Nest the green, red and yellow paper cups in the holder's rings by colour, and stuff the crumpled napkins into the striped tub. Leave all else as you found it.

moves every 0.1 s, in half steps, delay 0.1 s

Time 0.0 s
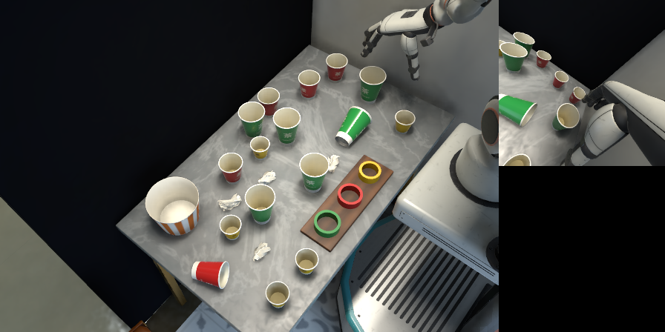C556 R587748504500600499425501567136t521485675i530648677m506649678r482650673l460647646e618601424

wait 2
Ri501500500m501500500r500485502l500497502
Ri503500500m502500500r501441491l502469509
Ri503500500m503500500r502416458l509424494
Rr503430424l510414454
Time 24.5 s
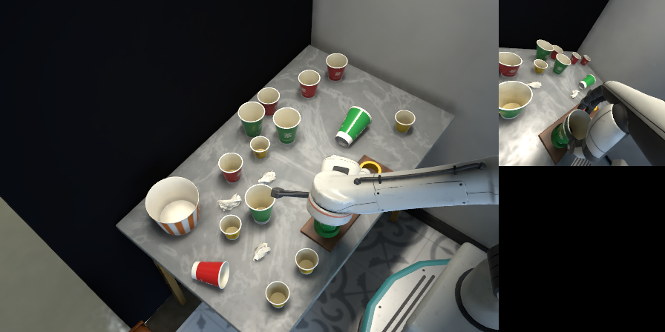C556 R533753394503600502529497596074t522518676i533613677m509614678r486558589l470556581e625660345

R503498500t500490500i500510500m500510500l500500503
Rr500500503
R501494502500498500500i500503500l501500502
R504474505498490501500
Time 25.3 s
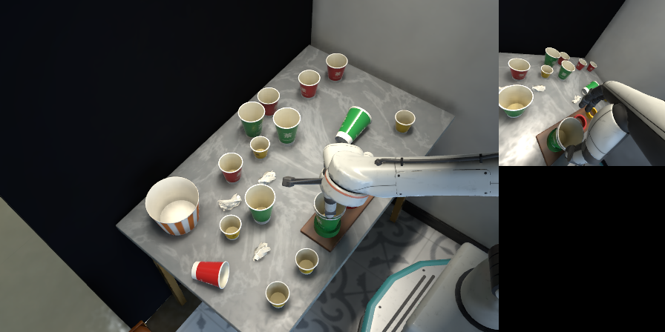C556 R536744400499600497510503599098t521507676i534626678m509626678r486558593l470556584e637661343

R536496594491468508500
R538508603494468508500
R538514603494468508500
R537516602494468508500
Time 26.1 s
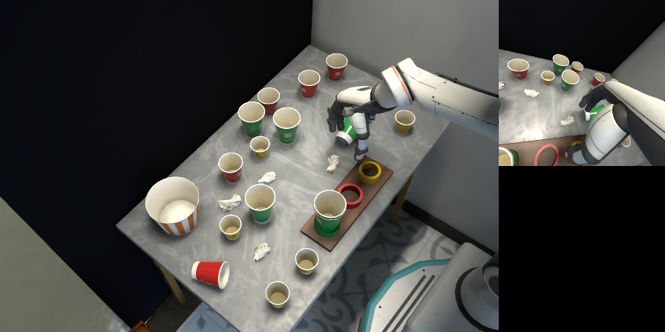C556 R550749441495598480461517590099t521507676i534627678m509627678r486558594l470556585e630660343

R537518602495470507500
R537518602494470508500
R537520602494470508500
R537524602492470506500
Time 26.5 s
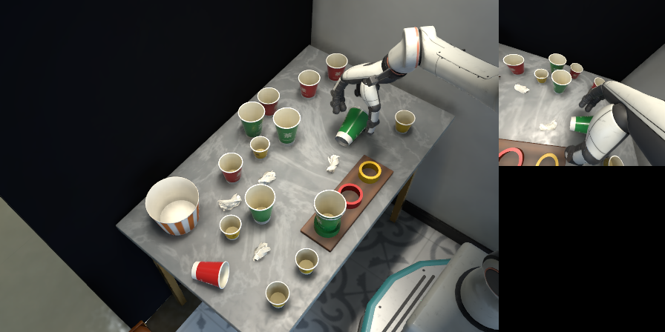C556 R558753463496596472440520577099t522507676i534627678m509627678r486558594l470556585e622663364

R535528596492472506500
R527528571495476507500
R517526543497482505500
R507514518500490503500
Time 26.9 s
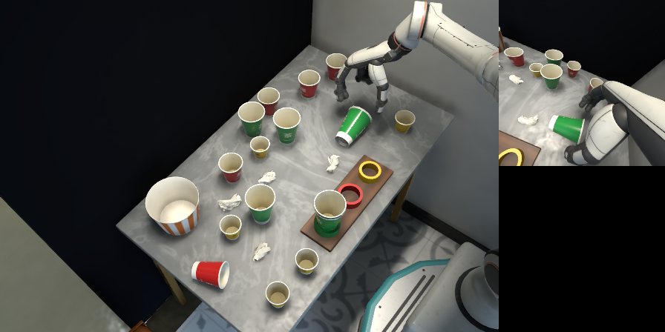C556 R564759478498594466425521563099t521507676i534627678m509627678r486558594l470556585e619670384

hold
hold
hold
hold
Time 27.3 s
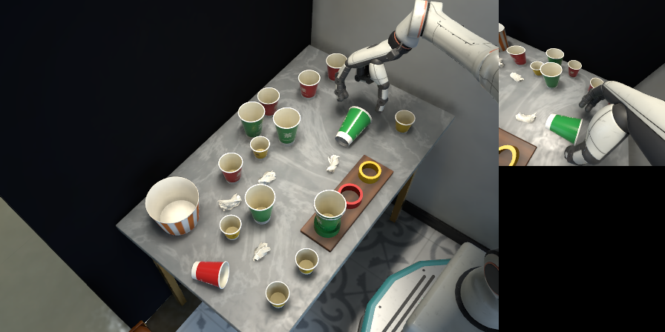C556 R564759479498594467425520563099t521507676i534627678m509627678r486558594l470556585e619671385

hold
R500496497
R499496496
hold
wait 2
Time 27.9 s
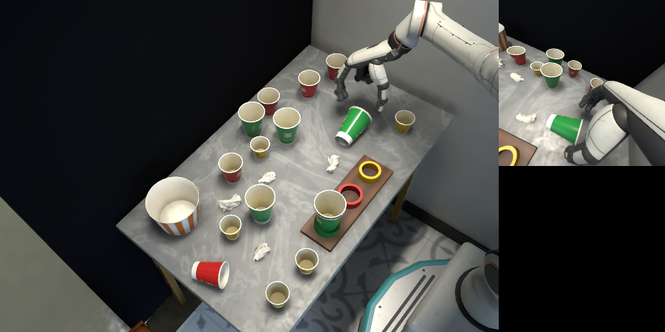C556 R564759479498594467425520563099t521507676i534627678m509627678r486558594l470556585e619671385

R502518499
R502538499500498500500
R502556499
R500558500500498500500t500505500i500495500m500497500
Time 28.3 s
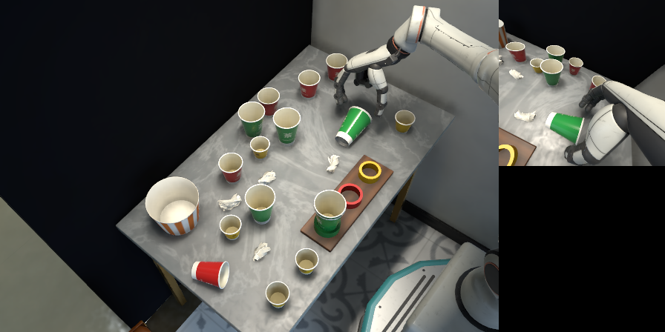C556 R564766479498594467424520562099t521507676i534627678m509627678r486558594l470556585e619672387

R502554499t500510500i500490500m500492500
R502542499500498500500t500514500i500486500m500488500
R502524499t500512500i500487500m500488500
Rt500511500i500489500m500488500
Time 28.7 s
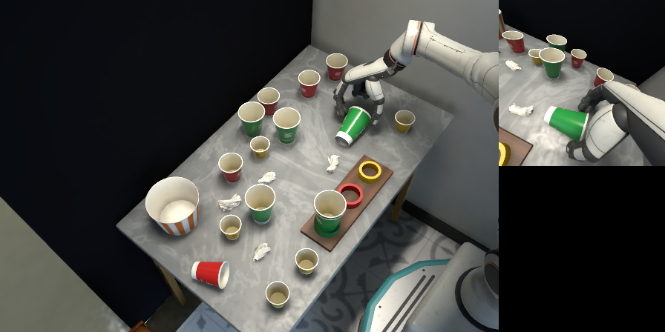C556 R564776479499594466423521560073t522520676i533613678m509615678r486558594l470556585e618674390

R500498497t500502500i500495500m500495500
R500498497t500498500i500501500m500501500
Rt500501500i500501500m500501499r500500497l500500498
Rm500500499r500500496l500500496
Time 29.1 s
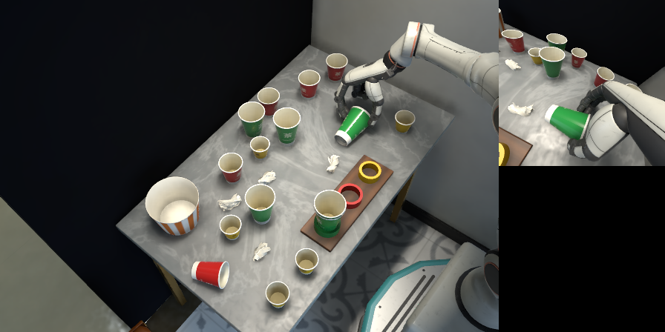C556 R564776478499594466423521561069t522521676i534609678m509612678r486558593l470556584e618674390

Rt500503500i500498500m500497500r500500496
Rr500500496l501501497
R500496497502500499500t500503500i500498500r500501496l501501497
R496490493509500495500i500498500m500498500
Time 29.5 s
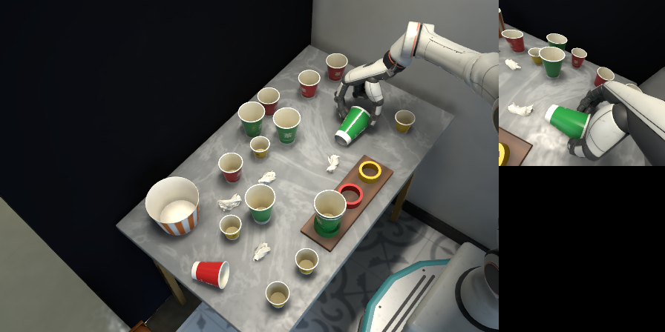C556 R564776478499594467423521561066t522522677i534608678m509611678r486558588l470557579e618673389

R493482488517500489500t500504500
R488474482523500484500i500498500m500497499
R485474479528500480500
R484474474531500477500
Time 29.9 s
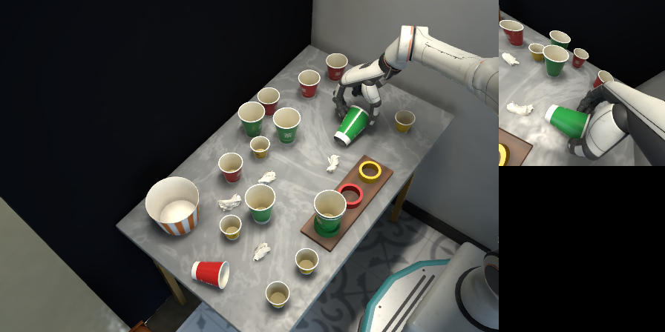C556 R562772476510598482426519564065t522522677i534607678m509610678r486558587l470557578e617668379

R483476473532500476500
R483478473532500476500
R480480472529500476500
R479484471528500477500
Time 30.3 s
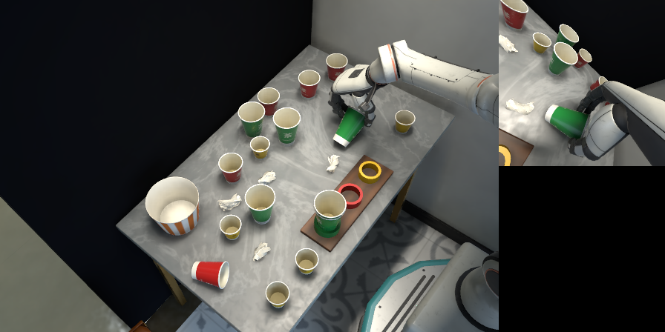C556 R559767472527596504429517569064t522523677i534607678m509610677r486558587l470557578e617664366

R479486468531498477500
R479488468531498477500
R479492468528500477500
R480496470528500477500
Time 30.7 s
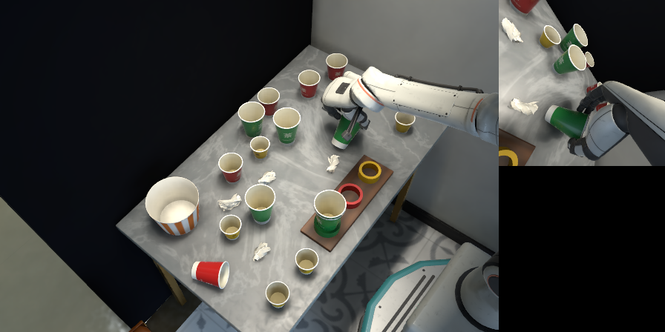C556 R555765467542587525431512572064t522523677i534607678m509609677r486558587l470557578e618662358

R480498470529500476500
R480500470529500476500
R480498470531500477500
R482474463526498481500
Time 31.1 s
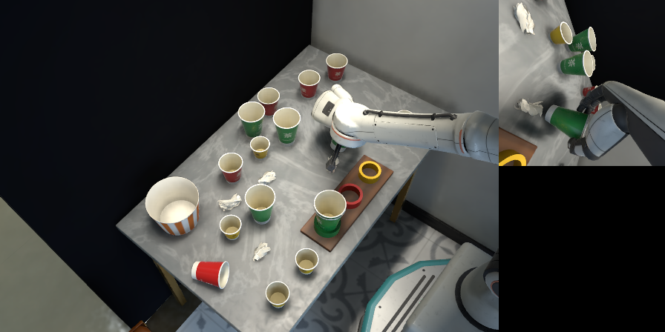C556 R551762460556569546433506574064t522523677i534607678m509609677r486558587l470557578e614662356

R484444456517496486500
R487424446511496491500
R488416438509494492500
R486420429508494494500
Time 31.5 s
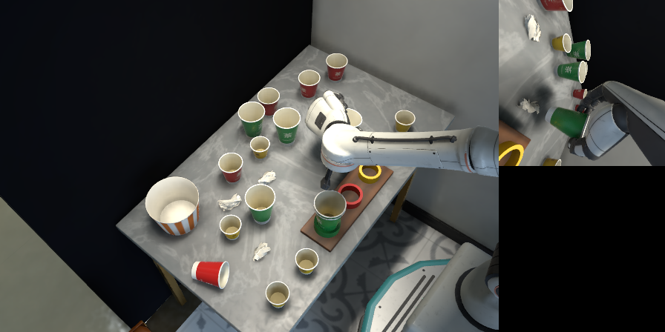C556 R548748451557561554430503571064t522523677i534607678m509609677r486558587l470557578e620661350

R484430420506494492500
R480442410506496492500
R478452401505496493500
R478460401505496493500
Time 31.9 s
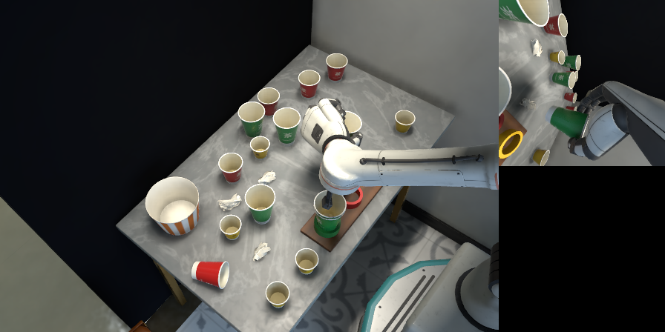C556 R543734432556556561426501567063t522523677i534607678m509609677r486558587l470557578e627660345

R477462400506496492500
R477464400506496492500
R477466400505496493500
R477480397505496493500
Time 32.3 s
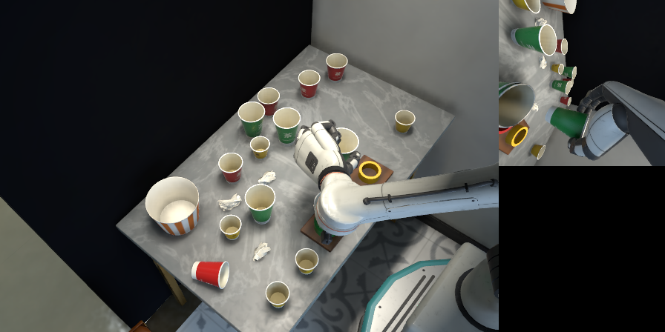C556 R536725408555549568422499563063t522523677i534607678m509609677r486558587l470557578e629660345

R477498397506496492500
R482518419505496491500
R488532445504498492500
R496526473
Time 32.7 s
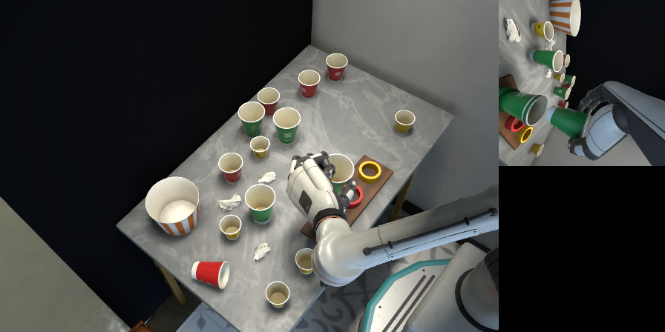C556 R533728393554543573420499560063t522523677i534607678m509609677r486558587l470557578e623661343

R499512493500502497500
hold
hold
R503498500
